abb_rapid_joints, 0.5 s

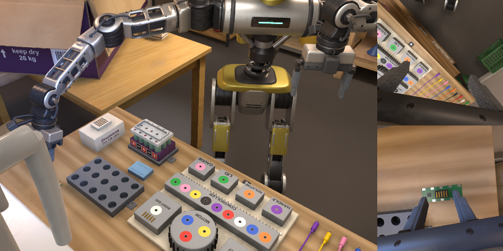R joints 80 71 -105 49 -78 51 5, 458 -662 74, 28 -16 -95, -48 -87 0, 47. L joints 111 33 -89 105 110 -97 74, 392 99 322, 0 0 -100, 0 100 0, 110. Torso joints 419. Base. Camera 1165 -178 797, -79 -5 -62, -8 100 1
T_ROB_R: MoveAbsJ [80.1,71.3,-105.4,48.7,-77.6,50.8,5.3], vmax, fine, tool0;
T_ROB_R: g_MoveTo 46.6;
T_ROB_L: MoveAbsJ [110.9,32.9,-88.7,105.0,110.3,-97.4,73.8], vmax, fine, tool0;
T_ROB_L: g_MoveTo 110.0;
Set_torso [419.4];
Set_base [0.0,0.0,0.0];

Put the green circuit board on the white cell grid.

T_ROB_R: MoveAbsJ [76.3,69.2,-106.4,47.5,-78.0,45.8,12.7], vmax, fine, tool0;
